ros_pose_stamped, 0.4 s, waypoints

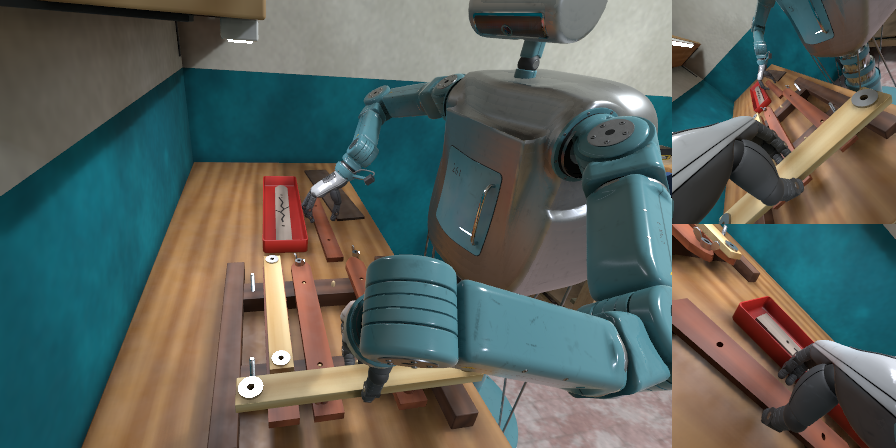R 396 -271 28, 0 0 -100, 100 -1 0, 47, tips 15 16 125, 21 78 125, 4 78 125. L 483 371 150, 0 0 -100, 4 100 0, 30, tips 16 -23 124, 22 -68 125, 5 -69 126. Base. Camera 614 654 520, -24 -85 -47, -97 23 8
right_pose: {position: {x: 0.3958, y: -0.2715, z: 0.0276}, orientation: {x: 0.712, y: 0.702, z: -0.001, w: 0.000}}
right_gripper: {position: 0.0473}
right_thumb: {thumb_x: 0.0149, thumb_y: 0.0158, thumb_z: 0.1246}
right_index: {index_x: 0.0212, index_y: 0.0778, index_z: 0.1254}
right_middle: {middle_x: 0.0038, middle_y: 0.0784, middle_z: 0.1253}
left_pose: {position: {x: 0.4833, y: 0.3708, z: 0.1496}, orientation: {x: -0.021, y: -1.000, z: 0.000, w: 0.002}}
left_gripper: {position: 0.0302}
left_thumb: {thumb_x: 0.0156, thumb_y: -0.0231, thumb_z: 0.1241}
left_index: {index_x: 0.0217, index_y: -0.0680, index_z: 0.1253}
left_middle: {middle_x: 0.0046, middle_y: -0.0686, middle_z: 0.1255}
base: {forward: 0.0000, left: 0.0000, turn_left: 0.000}

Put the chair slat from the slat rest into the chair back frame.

right_pose: {position: {x: 0.3956, y: -0.2713, z: 0.0153}, orientation: {x: 0.712, y: 0.702, z: -0.001, w: 0.000}}
right_gripper: {position: 0.0472}
right_thumb: {thumb_x: 0.0151, thumb_y: 0.0156, thumb_z: 0.1246}
right_index: {index_x: 0.0212, index_y: 0.0780, index_z: 0.1254}
right_middle: {middle_x: 0.0039, middle_y: 0.0779, middle_z: 0.1253}
left_pose: {position: {x: 0.4833, y: 0.3707, z: 0.1499}, orientation: {x: -0.021, y: -1.000, z: 0.000, w: 0.002}}
left_gripper: {position: 0.0155}
left_thumb: {thumb_x: 0.0181, thumb_y: -0.0491, thumb_z: 0.1161}
left_index: {index_x: 0.0209, index_y: -0.0509, index_z: 0.1203}
left_middle: {middle_x: 0.0048, middle_y: -0.0595, middle_z: 0.1224}
base: {forward: 0.0002, left: 0.0000, turn_left: 0.000}
